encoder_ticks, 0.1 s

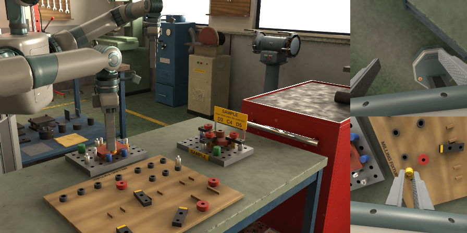R joints 110 73 -102 121 -82 93 -149, 477 -416 135, 1 -1 -100, 29 -96 1, 17. L joints 118 46 -97 104 -68 98 -121, 556 259 273, 0 0 -100, 0 -100 0, 128. Torso joints 670. Base. Camera 684 -1390 540, -2 95 -31, 100 2 1
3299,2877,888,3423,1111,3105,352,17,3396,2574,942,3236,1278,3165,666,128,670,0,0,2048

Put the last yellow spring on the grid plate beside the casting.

3293,2849,905,3526,1139,3094,368,9,3396,2575,941,3236,1278,3164,666,128,670,0,0,2048
